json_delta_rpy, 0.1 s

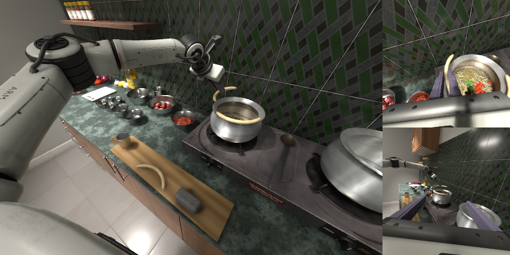R 307 -341 365, 74 67 -7, 67 -74 0, 128. L 734 142 282, 65 -27 -71, -38 -92 0, 14. Base. Head 23 40. Camera 148 33 547, 70 30 -64, 39 -92 0

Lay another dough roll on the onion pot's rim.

{"left": {"position": {"x": 0.3, "y": -0.6, "z": -6.5}, "rotation": {"roll": 0.0, "pitch": 0.0, "yaw": -0.5}, "grip": 0.10}}
